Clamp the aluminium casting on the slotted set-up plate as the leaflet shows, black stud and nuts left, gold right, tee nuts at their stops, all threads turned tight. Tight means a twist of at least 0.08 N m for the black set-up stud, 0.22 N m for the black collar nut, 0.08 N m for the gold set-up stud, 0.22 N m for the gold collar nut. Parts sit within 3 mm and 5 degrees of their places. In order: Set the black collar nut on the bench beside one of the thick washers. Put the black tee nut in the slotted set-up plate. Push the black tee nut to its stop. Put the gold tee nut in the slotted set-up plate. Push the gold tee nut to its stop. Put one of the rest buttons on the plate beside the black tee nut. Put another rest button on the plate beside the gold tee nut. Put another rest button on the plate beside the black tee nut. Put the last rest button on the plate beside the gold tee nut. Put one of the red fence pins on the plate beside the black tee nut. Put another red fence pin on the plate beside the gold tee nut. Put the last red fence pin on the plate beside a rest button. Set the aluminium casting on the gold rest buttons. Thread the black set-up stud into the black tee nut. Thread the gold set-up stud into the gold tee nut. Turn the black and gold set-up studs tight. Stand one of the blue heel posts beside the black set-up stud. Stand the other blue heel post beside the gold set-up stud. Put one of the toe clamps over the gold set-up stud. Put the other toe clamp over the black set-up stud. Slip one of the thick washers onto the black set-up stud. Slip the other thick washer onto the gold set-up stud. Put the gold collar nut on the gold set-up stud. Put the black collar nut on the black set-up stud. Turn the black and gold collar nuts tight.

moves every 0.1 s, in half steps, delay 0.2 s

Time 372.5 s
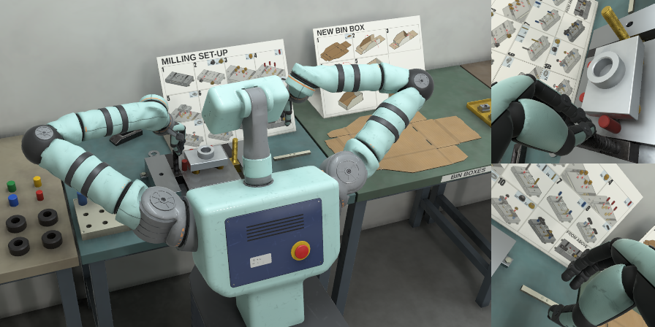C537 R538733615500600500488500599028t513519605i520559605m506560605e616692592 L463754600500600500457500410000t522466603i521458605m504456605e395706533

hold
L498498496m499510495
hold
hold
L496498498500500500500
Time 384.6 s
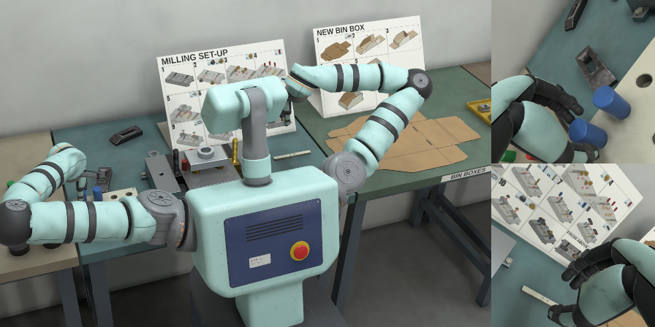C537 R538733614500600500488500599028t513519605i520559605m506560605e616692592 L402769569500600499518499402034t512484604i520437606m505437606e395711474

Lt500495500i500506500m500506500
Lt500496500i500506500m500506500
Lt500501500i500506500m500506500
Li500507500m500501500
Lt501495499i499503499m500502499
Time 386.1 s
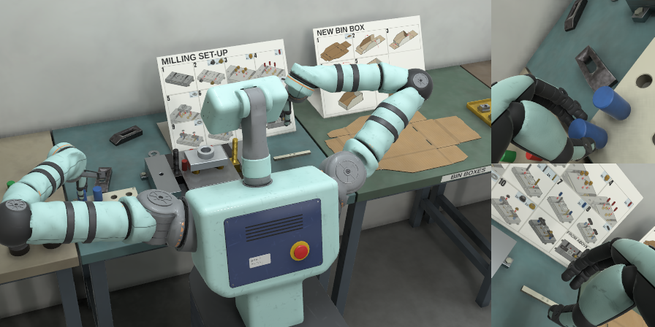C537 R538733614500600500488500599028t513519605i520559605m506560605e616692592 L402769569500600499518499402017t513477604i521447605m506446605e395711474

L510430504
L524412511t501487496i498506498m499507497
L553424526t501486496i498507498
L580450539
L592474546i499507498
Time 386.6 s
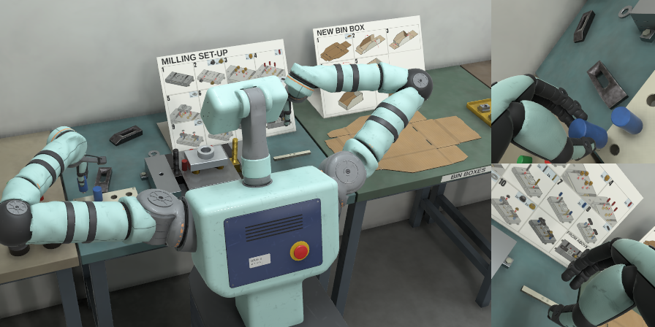C537 R538733614500600500488500599028t513519605i520559605m506560605e616692592 L404755571500600500518500402017t513477604i520447605m506446605e395710475

L598486548
L600490548e482490615
L598492546e497484620
L594494544
L590498541
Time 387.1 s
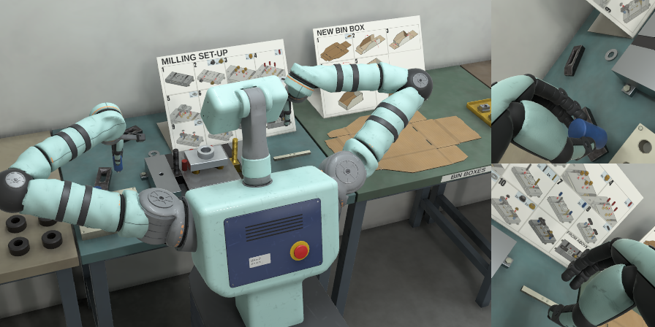C537 R538733615500600500488500599028t513519605i520559605m506560605e616692592 L428748583500600499518499402017t513476604i520447605m505446605e389708499

L579514537502500498500
L567532531
L541538518
L514534503
L500522496
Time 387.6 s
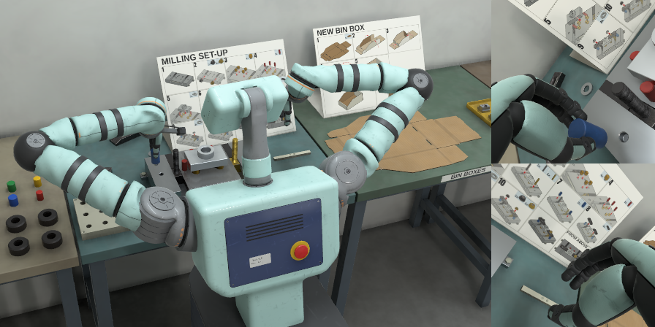C537 R538733615500600500488500599028t513519605i520559605m506560605e616692592 L451752595500600500518500402017t513476604i520447605m505446605e393705529

L500510496
hold
hold
L500496498
hold
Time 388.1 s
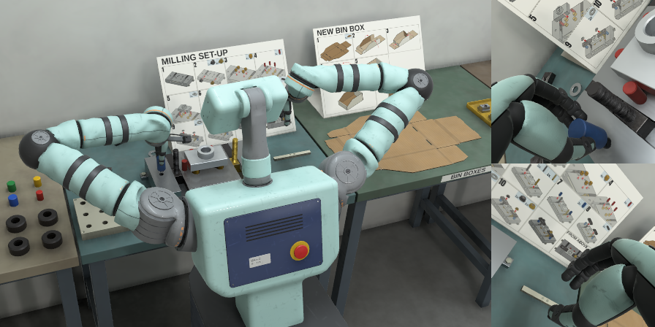C537 R538733614500600500488500599028t513519605i520559605m506560605e616692592 L453758596500600500518500402017t513476604i520447605m505446605e394708532

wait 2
L500496498
L498496496t500486496
hold
L500496498
hold
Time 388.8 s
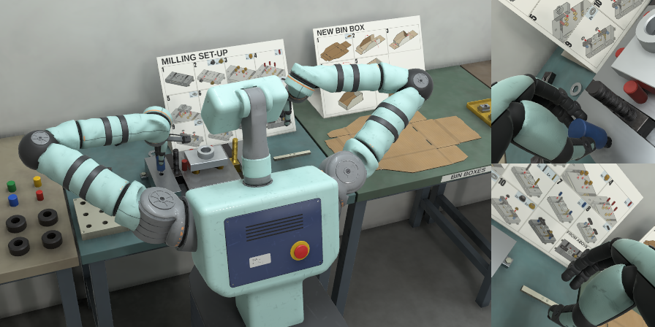C537 R538733615500600500488500599028t513519605i520559605m506560605e616692592 L452758595500600500518500402017t512476604i520447605m505446605e393708532

hold
L502504498
L504510498498500502500
L504512498
L502510498
L500510498
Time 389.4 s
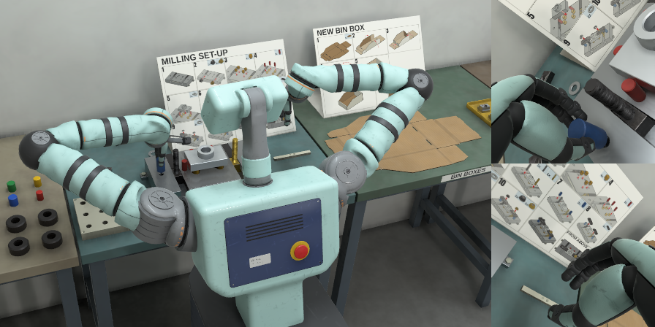C537 R538733614500600500488500599028t513519605i520559605m506560605e616692592 L453759595500600499518499402016t512476604i520447605m505446605e394708532

L500508498
hold
hold
L500498498
hold
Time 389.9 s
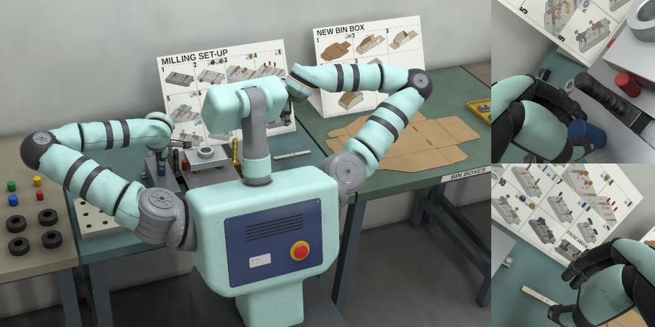C537 R538733614500600500488500599028t513519605i520559605m506560605e616692592 L453762595499600499518499402016t512476604i520448605m505446605e393710533

Lt500490497i499505498m500505498
Lt500496499i500502499m500502499
Lt500501500i500499500m500499500
Lt500501500i500498500m500499500
L502498498t500502500i500498500m500498500
Lt500502500i500497500m500498500
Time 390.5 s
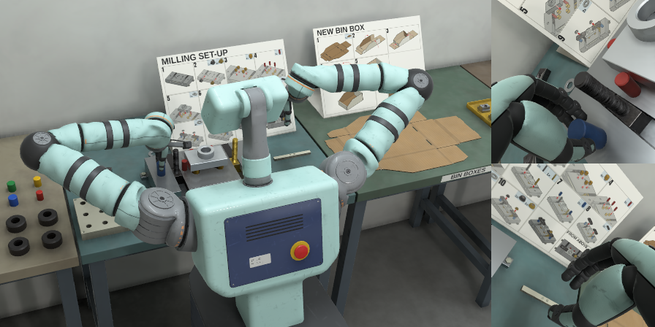C537 R538733615500600500488500599028t513519605i520559605m506560605e616692592 L453762595499600499518499402018t512478604i520447605m505446605e393710533

L500498498t500505500i500494500m500494500
Lt501504500i500494500
Lt501502500
hold
L502494498
L502476498
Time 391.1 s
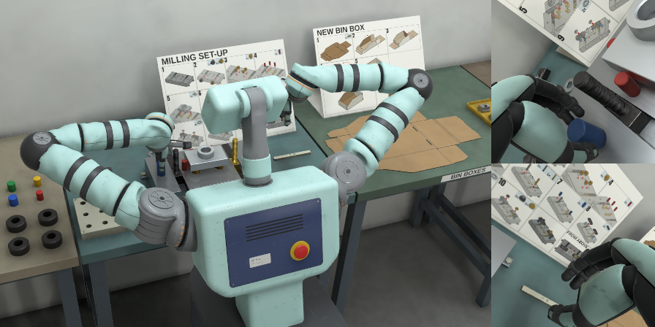C537 R538733615500600500488500599028t513519605i520559605m506560605e616692592 L453763595499600499518499402030t512482604i520440605m505439605e393710533

L496456496t500502500i500498500m500498500
L477440487
L457436474
L432462461
L414494451
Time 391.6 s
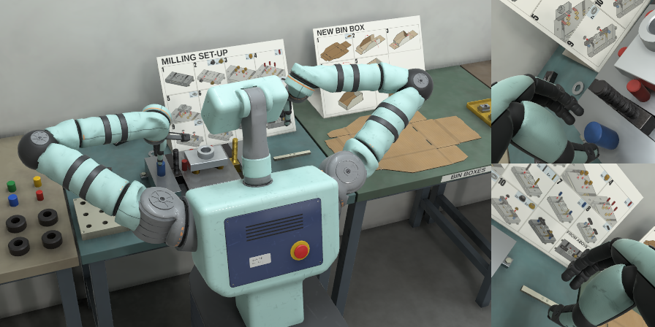C537 R538733615500600500488500599028t513519605i520559605m506560605e616692592 L451755594499600499518499402033t512483604i520438605m505437605e393706529

L406514448
L404522448500500500500
L406522450
L412520451
L433514463
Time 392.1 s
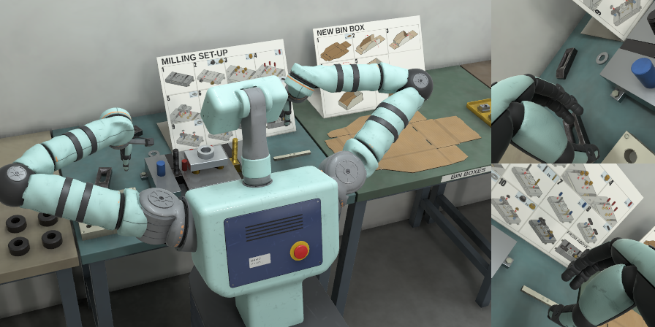C537 R538733614500600500488500599028t513519605i520559605m506560605e616692592 L425754581500600500518500402034t512484604i520437605m505437605e390709491

L457508476
L479504487
L492500494
hold
hold
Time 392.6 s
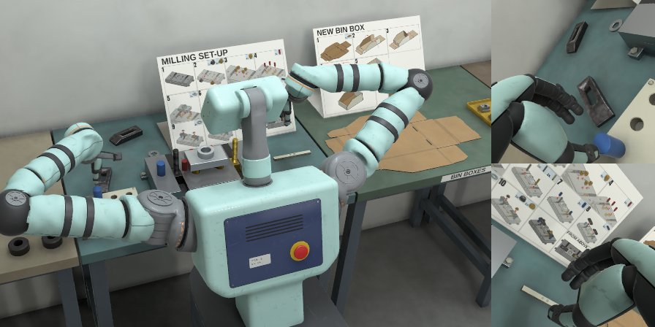C537 R538733614500600500488500599028t513519605i520559605m506560605e616692592 L412757574500600500518500402034t512484604i520437605m505437605e393709480

L502496498502500500500
hold
hold
hold
hold
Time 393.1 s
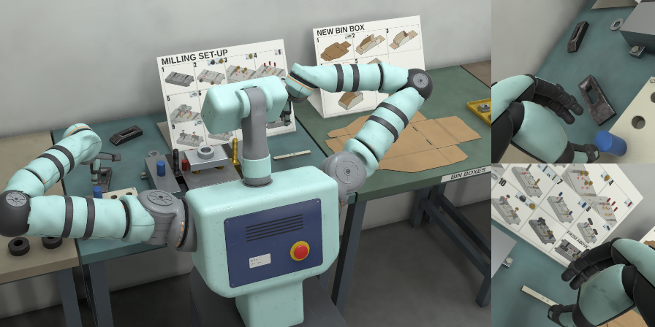C537 R538733614500600500488500599028t513519605i520559605m506560605e616692592 L412757573500600500518500402034t512484604i520437605m505437605e394709479

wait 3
L504510498
L504522498
L504532498
L502538496
L502536496
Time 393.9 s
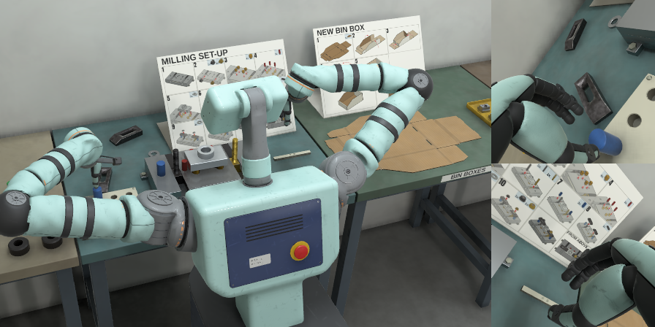C537 R538733614500600500488500599028t513519605i520559605m506560605e616692592 L412761573500600500518500402034t512484604i520437605m505437605e394709479

L502526498
L502512498
hold
hold
Lt500497500i500502500m500503500
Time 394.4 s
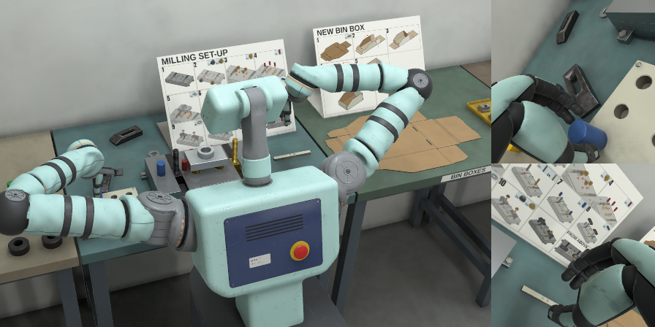C537 R538733614500600500488500599028t513519605i520559605m506560605e616692592 L412769573500600500518500402034t512484604i520437605m505437605e393709481

Lt500495500i500504500m500505500
Li500504500
Lt500496500i500505500m500505500
Lt500496500i500504500m500505500
Li500504500m500505500
Lt500501500i500504500m500505500
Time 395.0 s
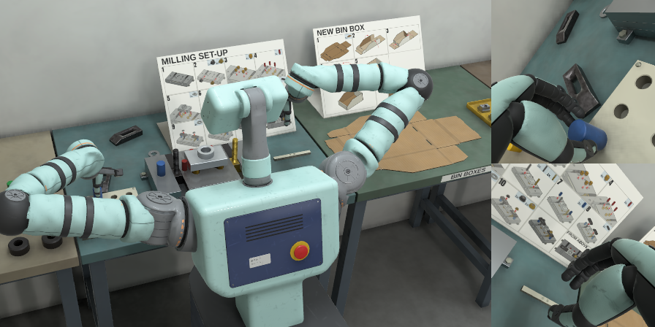C537 R538733614500600500488500599028t513519605i520559605m506560605e616692592 L412769573500600500518500402024t513479604i520442605m505443605e393709481

Lt500502500i500504500m501500500
Li500505500
Li500505500
Lt500499500i499500500m500502500
L500498498t501494499i499501499m499504499
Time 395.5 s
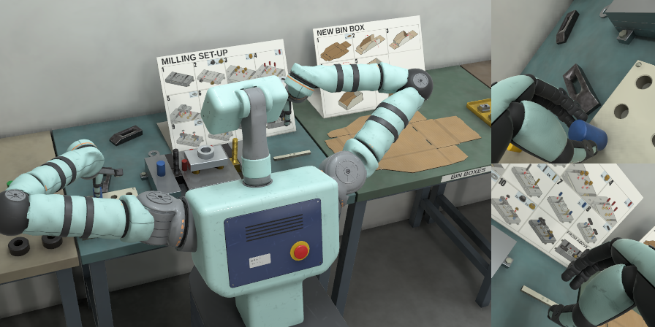C537 R538733614500600500488500599028t513519605i520559605m506560605e616692592 L412769573500600500518500402021t512480604i521448605m506445606e393709481

Lt501492499i499502499
hold
Lt500492498i499504499m500504498
Lt500491498m500505498
hold
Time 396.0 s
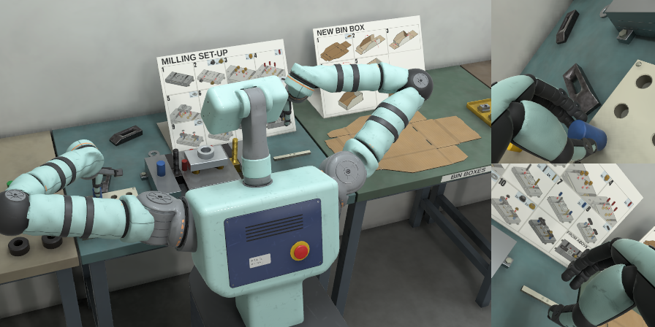C537 R538733614500600500488500599028t513519605i520559605m506560605e616692592 L412769573500600500518500402018t513478604i520448605m505446605e393709481

R504498500 L502494500t500490497i499506498m500506498
R518498503500504500500 L502476498
R538498511500510500500 L502454498
R565496522500516500500 L504424500t500489498e500504498
R587496529500522500500 L510402502
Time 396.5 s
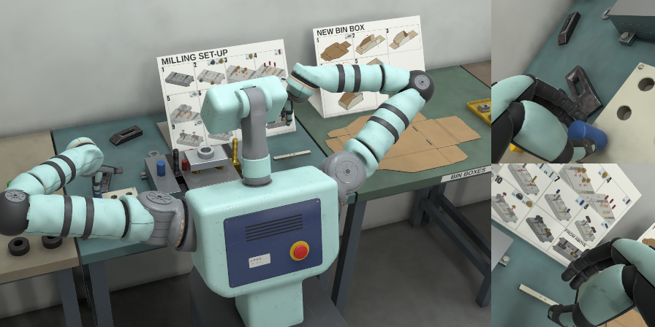C537 R540733615500600500490500599028t513519605i520559605m506560605e618693591 L412766573500600500518500402017t513478604i520449605m505447605e393709480

R599498532500524500500 L533406513t500487497m500507497
R601498536500524500500 L559424526498502500500t500487496m500508497
R601498536500526498500 L581448535498504500500
R601498536502526498500 L594468540500504500500
R601498534502526498500 L598480540502504500500
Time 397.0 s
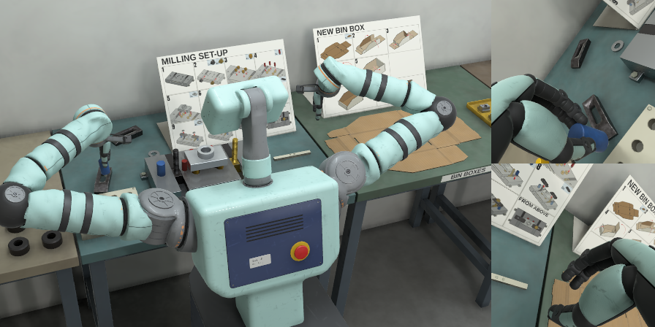C537 R564733624499600499510501599028t513519605i520559605m506560605e631705581 L421744577500600499517499401015t513477604i519451604m505446606e392709486

R601496534500526498500 L600482540502506500500e505480618
R599496532500524498500 L602484540500506500500e519470619
R593498530502524498500 L600484540500506500500
R575498525502518498500 L600484542
R551496516502512498500 L600484542502504498500
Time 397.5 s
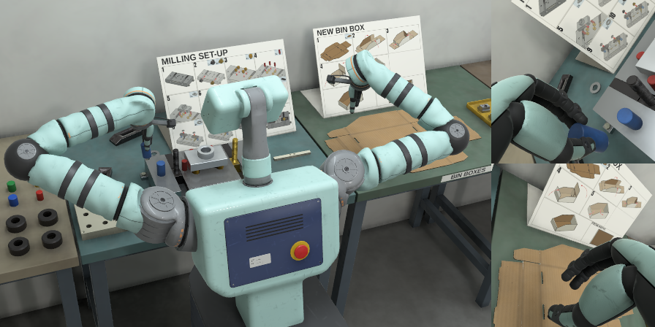C537 R591733634499600499533501594028t513519605i520559605m506560605e639716570 L448740589499600499513499401015t513477604i519451604m505446606e391703516

R524496507e500492492 L598484540502506498500
R506496500500502500500 L598482538500506498500t499488497i500502500m499509496
L598482540500506498500
L598482540502506498500
L598484540502506500500
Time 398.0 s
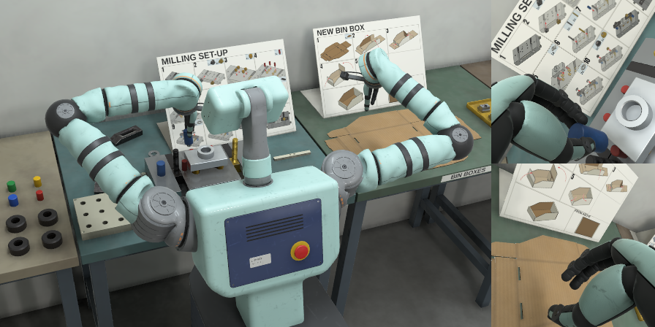C537 R601734638500600500540501591028t513519605i520559605m506560605e641716566 L475736601499600499508499400015t512477604i519451605m505446606e407695545

L598484540
L598488540502504498500
L594496540502506498500
L581524535502506498500
L565558528
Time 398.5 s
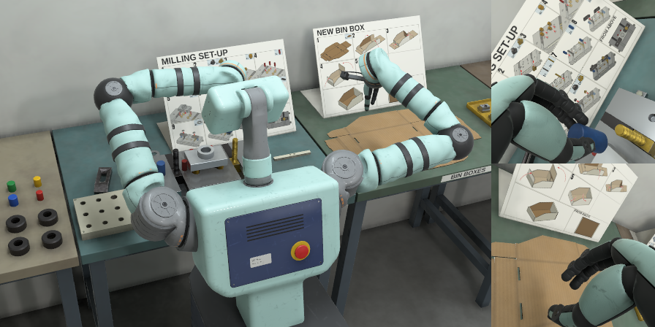C537 R601734638500600500540500591028t513519605i520559605m506560605e641716566 L503733613499600499504499400015t512476604i520452605m505446606e431690562

L537582517502502498500
L512592506502502498500
L498574500
L496546498e497540516
L498522496
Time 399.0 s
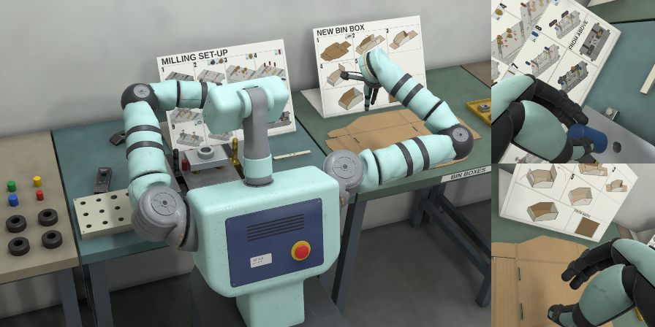C537 R601734638500600500540500591028t513519605i520559605m506560605e640716566 L515753619499600499501499400015t512476604i520452605m505446606e444699573

L500508496
hold
L498498498
hold
hold
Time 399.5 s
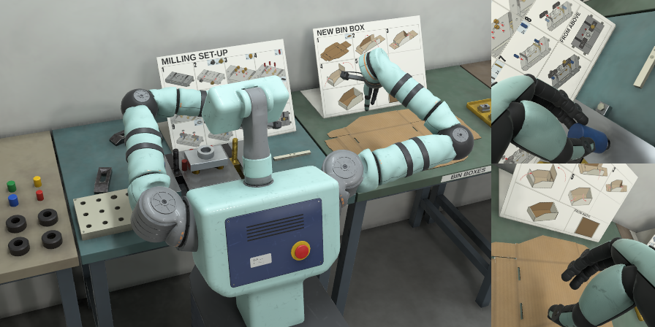C537 R601734638500600500540500591028t513519605i520559605m506560605e641716566 L515758619499600500501500400015t512476604i520452605m505446606e443704575

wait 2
L498496496t499488496m500510495
L496494496
hold
L498496496
hold
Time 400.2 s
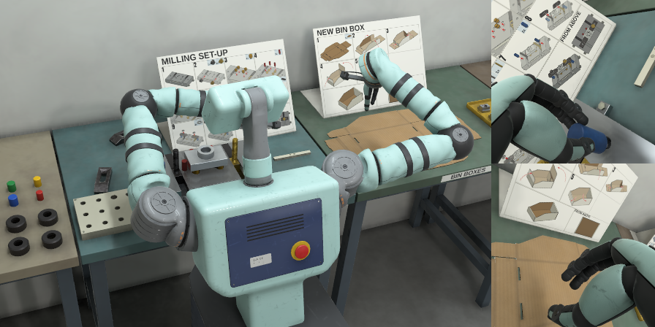C537 R601734638500600500540500591028t513519605i520559605m506560605e641716566 L514758619500600500501500400015t512477604i520452605m505446605e443704575

hold
L500502498502500498500
L502508500504500494500
L500510500
L498510498
L500510496
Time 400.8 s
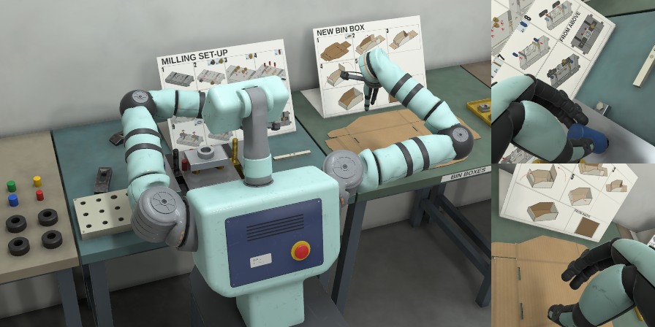C537 R601734638500600500540500591028t513519605i520559605m506560605e641716566 L515759619502600501501501400015t512477604i520452605m505446605e442705575

L500508496
L500504496
hold
hold
L498496498
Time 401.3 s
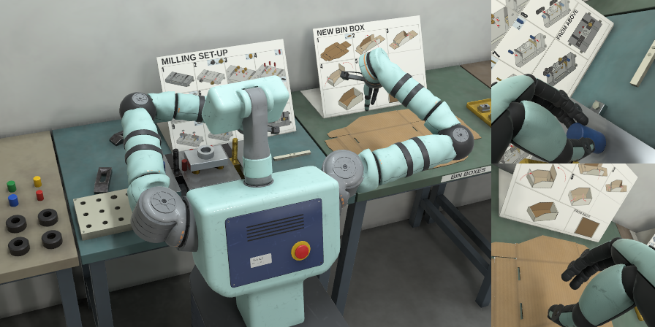C537 R601733638500600500540500591028t513519605i520559605m506560605e641716566 L515762619502600501501501400015t512477604i520452605m505447605e442707575

hold
hold
hold
hold
hold
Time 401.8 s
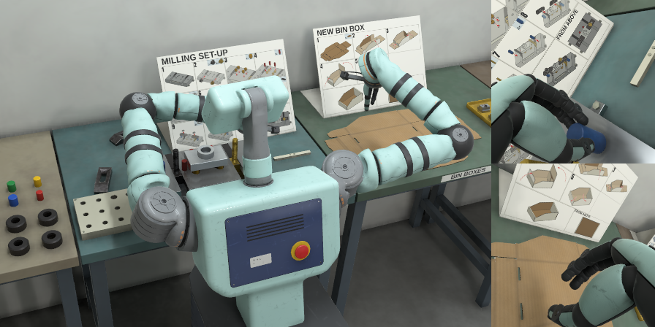C537 R601734638500600500540500591028t513519605i520559605m506560605e640716566 L515762619502600501501501400015t512477604i520452605m505447605e442707575

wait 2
Lt499488497i500501500m500509497
Lt499494499m500504499
Lt500501500i500500499m500501500
Li500499500m500499500
Lt500501500i500498500m500498500
Lt500501500i500497501m500498500
Lt500503500i500496500m500497500
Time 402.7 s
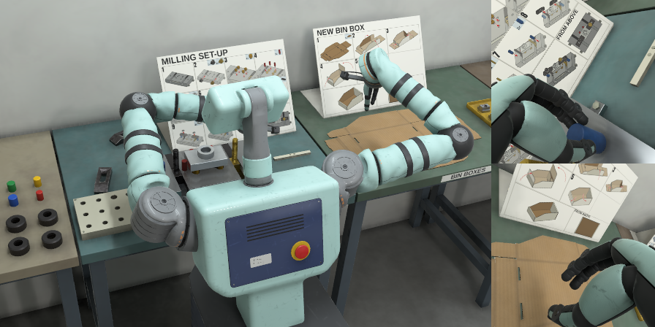C537 R601734638500600500540500591028t513519605i520559605m506560605e640716566 L515762619502600501501501400018t512479604i520451605m505445605e442707575

Lt500506500i500490500m500495500
Lt501505500i500491500
Lt501502500
Lt501499500i500497500m501499500
hold
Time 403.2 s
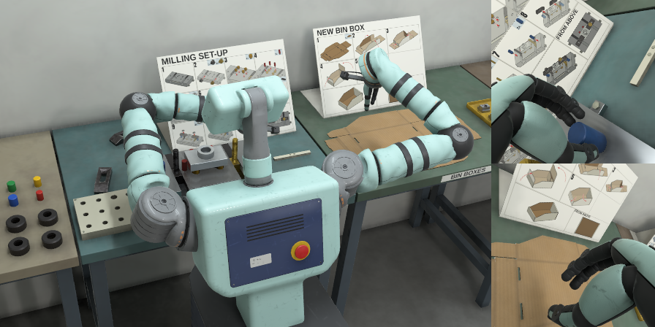C537 R601734638500600500540500591028t513519605i520559605m506560605e640716566 L515762619502600501501501400030t512484604i520441605m505440605e442707575

hold
L498480498i500499500m500499500
L496460498t500503500i500496500m500497500
L482438501500496500500t500509500i500491500m500491500
L460424504500492500500t500509500i500491500m500491500
L432438507500488500500
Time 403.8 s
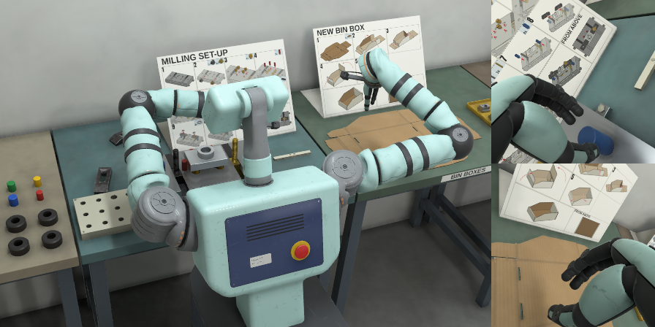C537 R601734638500600500540500591028t513519605i520559605m506560605e640716566 L514756619502600501502501400034t512484604i520437605m506437605e442705575

L408464510500482500500
L394484512500480500500
L392494512498478502500
L392496514498478502500
L395496518500478502500
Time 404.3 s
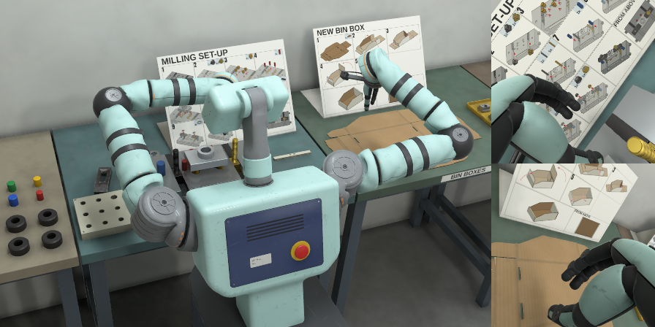C537 R600734638500600500540500591028t513519605i520559605m506560605e640716566 L492746622502600501516501401049t512492604i520430605m506429605e429698566

L395496522500478502500
L397496528500478502500
L397496534500478502500
L399498540500478502500
L404496546500478500500
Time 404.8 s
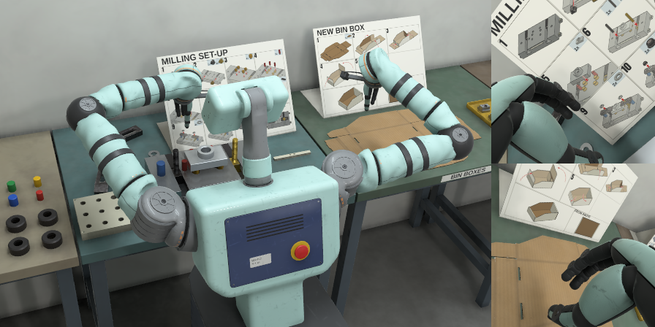C537 R601733638500600500540500592028t513519605i520559605m506560605e641716566 L464745629501600501536500407049t512492604i520429605m506429605e415701558

L406496550500478500500
L408496554500478502500
L412498555500480502500
L418498555502480502500
L422504553502480502500
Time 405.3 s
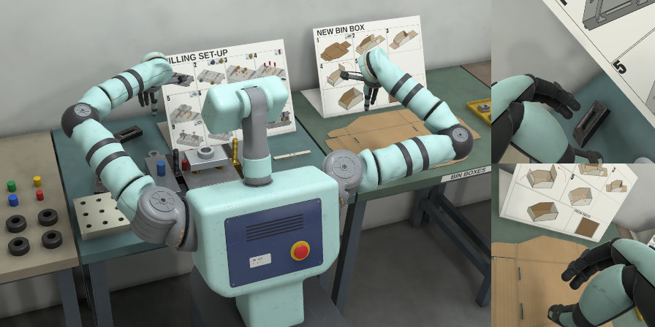C537 R601734638500600500540500591028t513519605i520559605m506560605e641716566 L437745643501600499555499416049t512492604i520429605m506429605e411705557

L430520547502484502500
L441534538502486502500
L467540521
L490536506
L500522500
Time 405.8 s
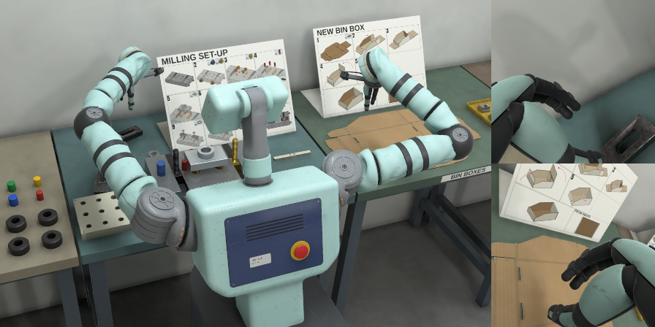C537 R601734638500600500540500591028t513519605i520559605m506560605e641716566 L418751656501600499567499426049t512492604i520429605m506429605e416712564

L502508498
L502500496
hold
L500498498
L500498498500498500500
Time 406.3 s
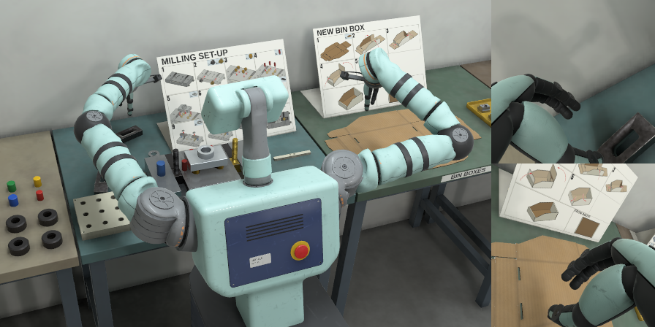C537 R601734638500600500540500591028t513519605i520559605m506560605e641716566 L418755656500600500567500426049t512492604i520429605m506429605e416715565

hold
hold
L498510496
L498526498
L498540500
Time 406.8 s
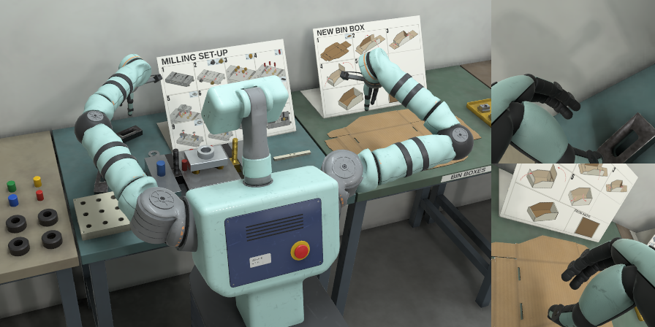C537 R601734638500600500540500591028t513519605i520559605m506560605e641716566 L418756656500600500568500426049t512492604i520429605m506429605e416715565

L498550498
L498552498
L498550496
L498548496
L498546496
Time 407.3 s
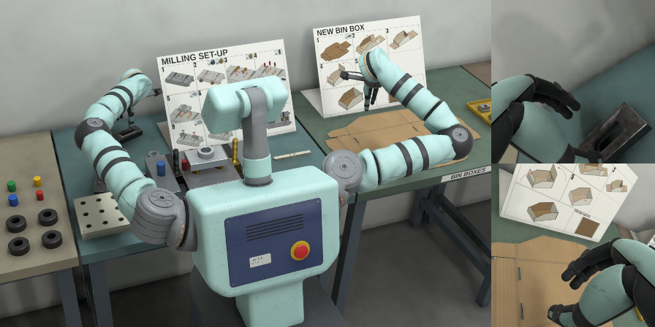C537 R601734638500600500540500591028t513519605i520559605m506560605e641716566 L418769657500600500568500426049t512492604i520429605m506429605e415721566

L500538498
L500530498
L500516496
hold
hold
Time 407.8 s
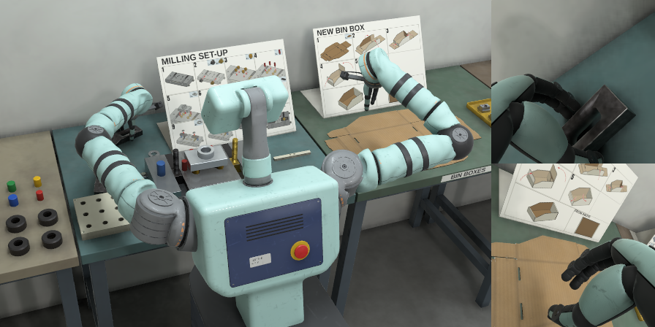C537 R601734638500600500540500591028t513519605i520559605m506560605e641716566 L417780657500600500568500427049t512492604i520429605m506429605e415727566

Lt500496500i500503500m500503500
Lt500494500i500506500m500505500
Lm500505500
Lt500495500i500505500m500505500
Lt500496500i500505500m500505500
Lt500496500m500505500
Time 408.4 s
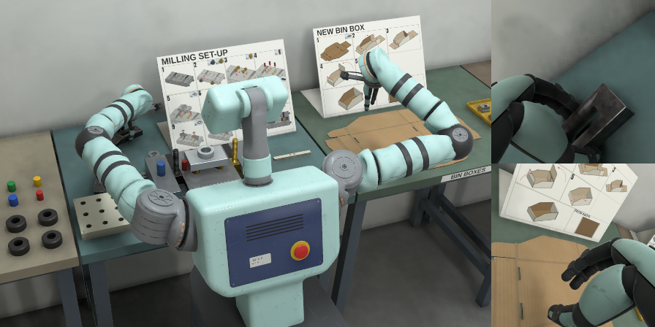C537 R601734638500600500540500591028t513519605i520559605m506560605e641716566 L417780657500600500568500427039t513487604i520435605m506434605e414727566

Lt500502500i500502500m500505500
Lt500496500m500502499
Lt501487498i499505499m500505498
Lt502478495i499509498m499508497
Lt502478494i499510498m499509497
Lt502478494i499511498m499511497
hold
